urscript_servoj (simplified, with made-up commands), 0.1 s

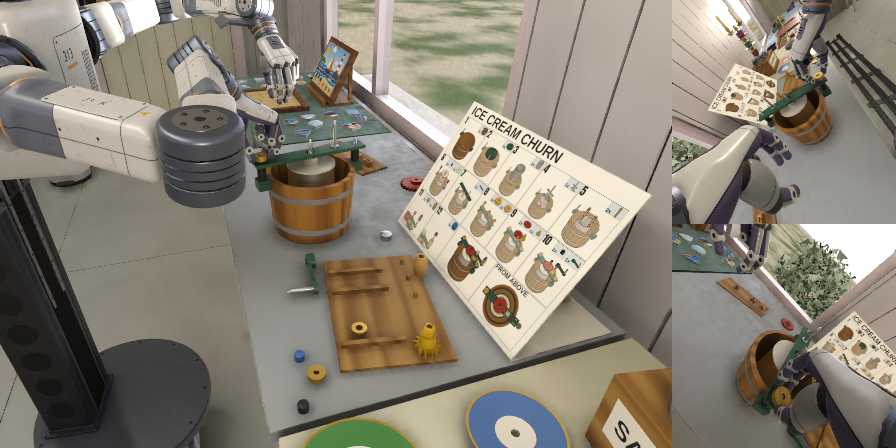R joints 82 32 -83 131 50 -88 75, 430 -18 968, 0 -1 -100, 93 38 0, 19, tips 9 30 124, 25 62 125, 6 66 125, -10 43 56, -22 42 51. L joints 102 70 -97 112 110 -58 -25, 488 240 1012, 0 0 -100, -45 89 0, 35, tips 15 -22 125, 24 -72 126, 6 -71 125, -10 -40 66, -21 -39 60. Torso joints 668. Base. Camera 431 -895 1341, 15 83 -53, 98 -18 0
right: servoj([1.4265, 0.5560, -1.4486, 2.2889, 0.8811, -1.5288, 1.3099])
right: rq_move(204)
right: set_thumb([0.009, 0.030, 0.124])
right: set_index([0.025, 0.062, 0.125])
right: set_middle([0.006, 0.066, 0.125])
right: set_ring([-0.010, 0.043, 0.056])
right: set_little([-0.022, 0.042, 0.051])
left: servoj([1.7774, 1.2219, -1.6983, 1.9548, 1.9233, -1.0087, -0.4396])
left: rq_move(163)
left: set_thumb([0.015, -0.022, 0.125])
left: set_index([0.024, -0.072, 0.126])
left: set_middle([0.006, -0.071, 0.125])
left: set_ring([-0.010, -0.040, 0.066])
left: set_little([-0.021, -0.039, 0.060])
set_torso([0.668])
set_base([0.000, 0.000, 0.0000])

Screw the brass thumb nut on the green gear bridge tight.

right: servoj([1.4327, 0.6825, -1.4438, 2.2278, 1.0910, -1.1767, 0.7430])
right: rq_move(186)
right: set_thumb([0.009, 0.026, 0.124])
right: set_index([0.025, 0.067, 0.125])
right: set_middle([0.006, 0.071, 0.125])
right: set_ring([-0.010, 0.042, 0.056])
left: servoj([1.7746, 1.2212, -1.6998, 1.9536, 1.9222, -1.0060, -0.4413])
left: set_index([0.024, -0.071, 0.126])
set_torso([0.669])
set_base([0.000, 0.000, -0.0001])
